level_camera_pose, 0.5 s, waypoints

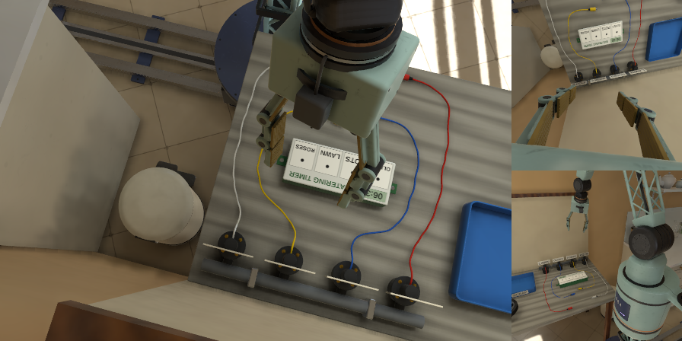R 74 610 124, -4 94 -34, 84 -16 -52, 106. Base. Camera 1036, 0 98 20, 100 0 0
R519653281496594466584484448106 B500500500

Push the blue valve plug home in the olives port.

R545681295476597501551514415034
